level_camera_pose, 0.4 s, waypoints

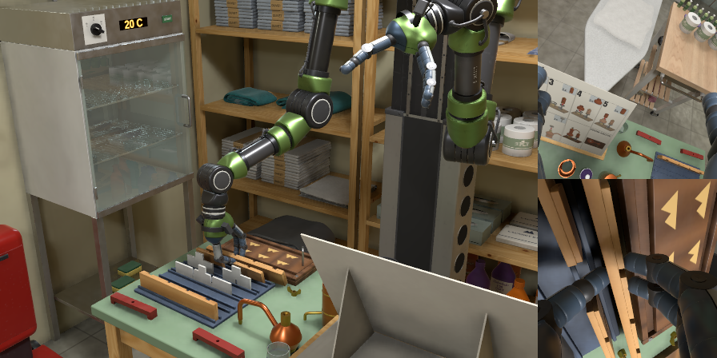R -102 796 1504, 39 87 29, 56 -48 68, 11, tips 0 -23 145, 12 5 146, -12 6 146. L 200 231 1060, -47 59 -66, -88 -28 38, 126, tips 0 75 145, 12 -74 147, -12 -74 147. Base. Camera 1626, -1 36 93, 100 2 0
R475699626539587529556452568011t500500500i500500500m500500500 L550558515453559434412472538126t500500500i500500500m500500500 B500500500

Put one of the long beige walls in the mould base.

R475698627539587529556452568000t500513496i500490496m500490495
